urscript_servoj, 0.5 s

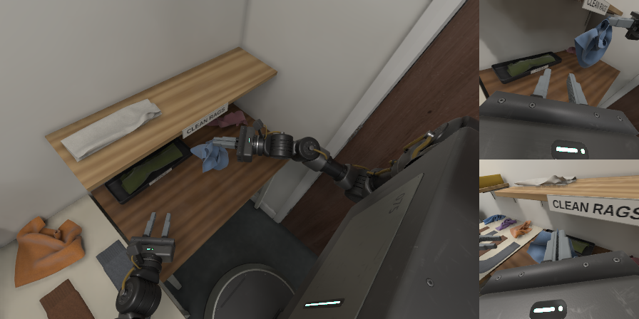R joints -1 24 -10 115 -27 -18 23, 539 -174 280, 81 56 -17, 58 -81 11, 2. L joints 47 41 -113 103 41 -9 50, 491 98 192, 65 -73 -21, -74 -67 0, 32. Torso joints 910. Camera 224 172 868, 30 -49 -82, -73 -67 13
servoj([-0.0205, 0.4121, -0.1751, 2.0025, -0.4633, -0.3087, 0.4004]) # right
rq_move(250) # right
servoj([0.8141, 0.7167, -1.9775, 1.7914, 0.7182, -0.1567, 0.8673]) # left
rq_move(180) # left
set_torso([0.910])

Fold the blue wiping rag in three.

servoj([0.0931, 0.4361, -0.1762, 2.1081, -0.5566, -0.2815, 0.6541]) # right
rq_move(254) # right
